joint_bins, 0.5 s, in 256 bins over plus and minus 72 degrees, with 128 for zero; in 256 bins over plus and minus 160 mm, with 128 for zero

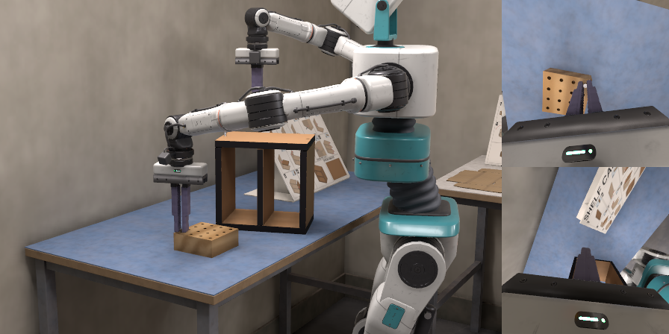R joints 111 47 -91 93 106 -104 -42, 470 -251 322, 0 0 -100, -100 0 0, 0. L joints 83 38 -98 73 88 -77 -55, 554 266 61, 0 0 -100, 100 0 0, 9. Torso joints 377. Base. Camera -29 2007 605, 22 -95 -21, -97 -22 0

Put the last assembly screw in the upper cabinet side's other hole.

128 128 128 128 128 128 128 2 132 129 130 131 129 123 129 1 128 128 128 128
